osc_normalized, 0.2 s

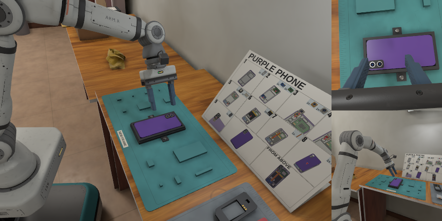R 585 86 79, 19 -48 -86, -93 -37 0, 61. Base. Camera 529 -441 513, 9 75 -66, 100 -7 6

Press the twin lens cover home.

[-0.102, -0.017, 0.130, 0.028, 0.015, 0.002, -0.75, 0.000, 0.000, 0.000]
